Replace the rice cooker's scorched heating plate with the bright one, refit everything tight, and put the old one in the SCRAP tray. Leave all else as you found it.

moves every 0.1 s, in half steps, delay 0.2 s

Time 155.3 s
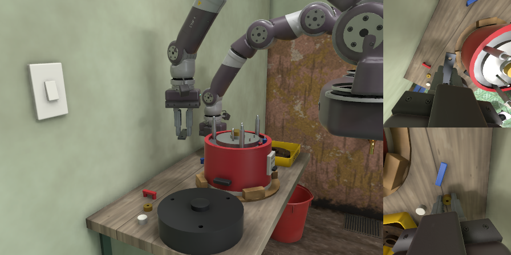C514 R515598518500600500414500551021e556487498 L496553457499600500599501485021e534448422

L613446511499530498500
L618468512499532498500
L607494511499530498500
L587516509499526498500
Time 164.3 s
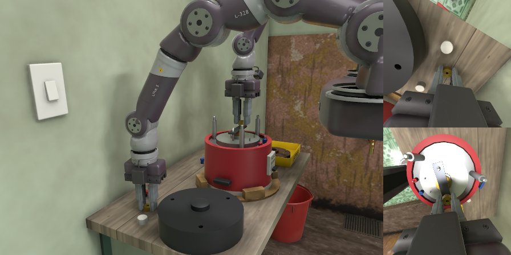C514 R535554470500600500422500562021e575439467 L468599423500600500403500526021e507485408

R504502501500612500500
R504502501500612500500
R504502501502612499500
R504502501502612499500
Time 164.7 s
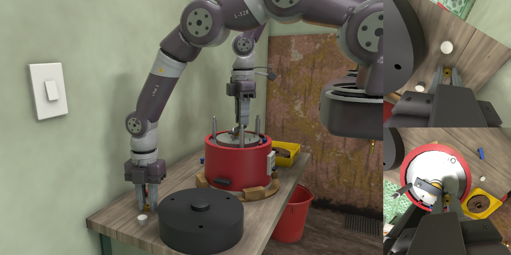C514 R535554470500600500500500600021e575439467 L468599423500600500403500526021e507485408

R504502499500610500500
R504502499500610500500
R504502499500612500500
R504502499500612500500
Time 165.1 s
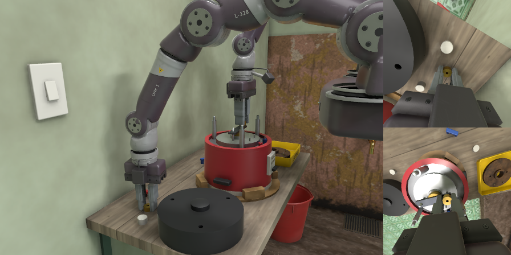C514 R535554470500600500565500576021e575439467 L468599423500600500403500526021e507485408

R504502499502612499500
R504502499502610499500
R504502499500610500500
R504502499500612500500
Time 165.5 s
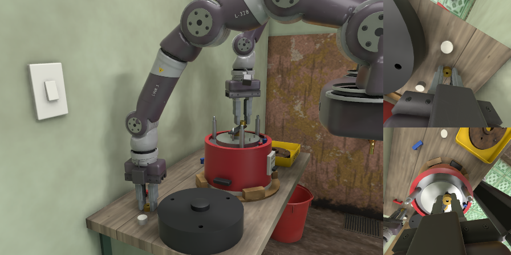C514 R535554470500600500600500497021e575439467 L468599423500600500403500526021e507485408

R504502499500612500500
R504502499500610500500
R504502499500610500500
R504502499500604500500
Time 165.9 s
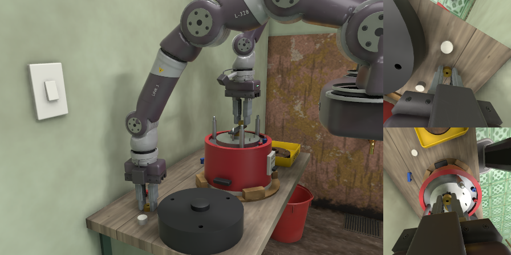C514 R535554470500600500567500426021e575439467 L468599423500600500403500526021e507485408

R504502499500568500500
hold
hold
hold
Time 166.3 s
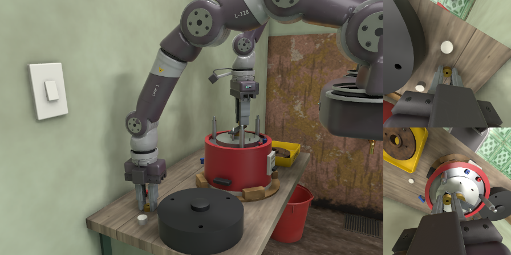C514 R535554470500600500516500401021e575439467 L468599423500600500403500526021e507485408

R504502499500502500511
hold
R502500499500500500500
hold
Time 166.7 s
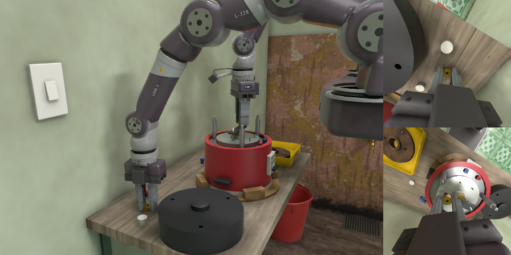C514 R535554470500600500514500401032e574439467 L468599423500600500403500526021e507485408

R503500501500474500500
R503500501500430500500
R503498501500398500500
R502498499500388500500
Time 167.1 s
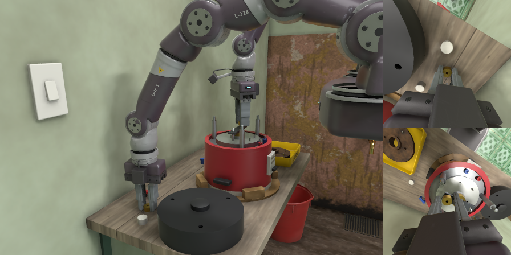C514 R535554470500600500521500402032e574439467 L468599423500600500403500526021e507485408

R502498499498386501500
R503498501498384501500
R504498501500384500500
R504498501500386500500
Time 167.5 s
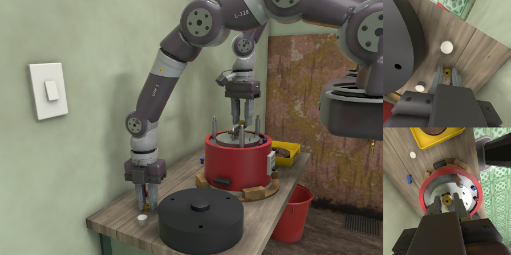C514 R535554470500600500589500454032e574439467 L468599423500600500403500526021e507485408

R502498499500386500500
R502498499500386500500
R502498499500386500500
R503498501497384499500
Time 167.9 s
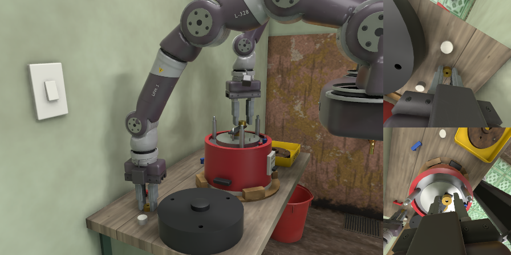C514 R535554470500600500597500525032e574439467 L468599423500600500403500526021e507485408

R503498501497384499500
R503498501500386500500
R503498501500386500500
R504498499500386500500
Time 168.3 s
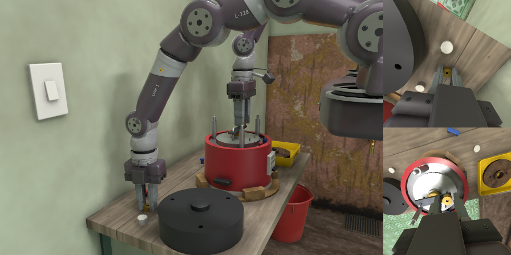C514 R535554470500600500537500593032e574439467 L468599423500600500403500526021e507485408

R502500499498386501500
R502500499498384501500
R503498501500384500500
R503498501500386500500
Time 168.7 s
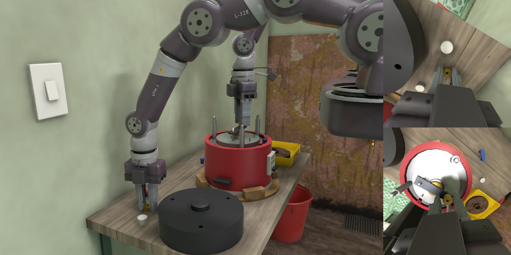C514 R535554470500600500456500590032e574439467 L468599423500600500403500526021e507485408

R504498501500386500500
R502498499498386501500
R502498499498386501500
R503498501500386500500
